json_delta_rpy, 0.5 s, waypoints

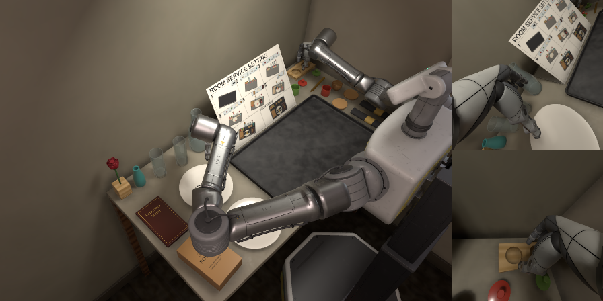R 753 -458 61, 5 16 -99, 84 -53 -4, 29, tips 13 19 134, 16 82 136, 6 47 80, -11 44 71. L 602 293 194, 0 0 -100, -83 55 0, 104, tips 9 10 133, 25 -112 135, 6 -113 135, -11 -113 131. Base. Camera -105 870 1282, 45 -43 -78, -69 -72 0

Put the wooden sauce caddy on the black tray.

{"right": {"position": {"x": 2.9, "y": -11.9, "z": -1.1}, "rotation": {"roll": 5.3, "pitch": -3.1, "yaw": -34.8}, "thumb": {"thumb_x": 0.0, "thumb_y": -0.6, "thumb_z": -0.1}, "index": {"index_x": -0.3, "index_y": 0.0, "index_z": -0.1}, "middle": {"middle_x": 0.0, "middle_y": 0.4, "middle_z": 0.0}, "ring": {"ring_x": 0.0, "ring_y": -0.7, "ring_z": 0.1}}, "left": {"position": {"x": 0.0, "y": 0.0, "z": -0.1}}, "base": {"forward": 0.0, "left": -0.1, "turn_left": 0.0}}
